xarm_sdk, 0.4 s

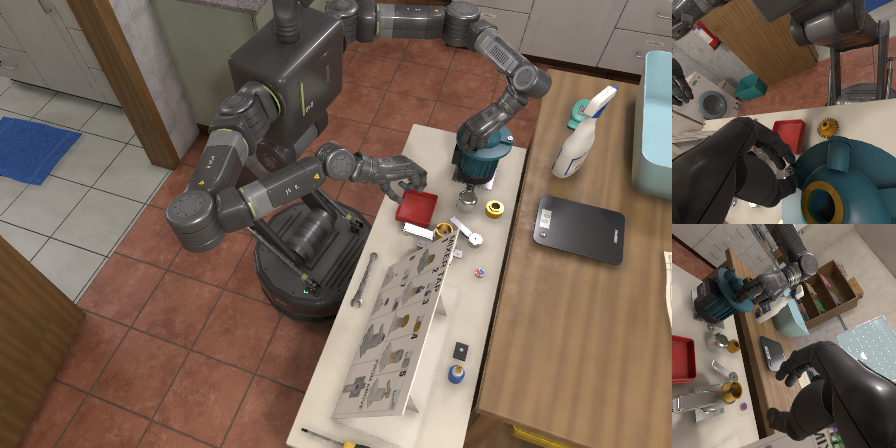R 436 -156 1063, 46 8 -88, 45 84 31, 35, tips 15 22 124, 23 72 126, 6 72 125, -10 40 66, -21 39 59. L 487 149 974, 0 -1 -100, 65 76 -1, 13, tips 15 -33 125, 24 -60 126, 7 -61 125, -10 -40 66, -21 -39 60. Base. Camera 708 -831 1976, -33 46 -82, 85 53 -4
right.set_servo_cartesian([436.3, -156.3, 1063.2, 160.7, 20.5, 144.5])
right.set_gripper_position(312)
right.move_thumb(15.1, 21.7, 124.3)
right.move_index(23.5, 72.0, 125.9)
right.move_middle(6.0, 71.9, 125.3)
right.move_ring(-9.8, 39.9, 66.4)
right.move_little(-20.8, 39.0, 59.4)
left.set_servo_cartesian([486.5, 149.4, 974.1, -179.4, 0.1, 139.1])
left.set_gripper_position(114)
left.move_thumb(15.0, -32.5, 124.6)
left.move_index(23.9, -60.0, 125.9)
left.move_middle(6.6, -60.7, 125.3)
left.move_ring(-9.8, -39.7, 66.1)
left.move_little(-21.2, -39.4, 59.6)
base.move(0.0, 0.0, 0.0)

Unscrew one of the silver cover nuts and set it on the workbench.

right.set_servo_cartesian([435.4, -155.3, 1063.8, 160.7, 20.5, 144.5])
right.set_gripper_position(316)
right.move_thumb(15.3, 21.1, 124.5)
right.move_middle(6.0, 72.0, 125.3)
right.move_ring(-10.7, 40.0, 66.0)
right.move_little(-21.1, 38.3, 59.5)
left.set_servo_cartesian([486.2, 150.9, 973.2, -179.8, 0.0, 137.9])
left.set_gripper_position(0)
left.move_thumb(14.7, -35.7, 123.9)
left.move_index(23.9, -51.4, 125.9)
left.move_middle(6.6, -57.4, 124.5)
left.move_little(-21.0, -39.4, 59.7)
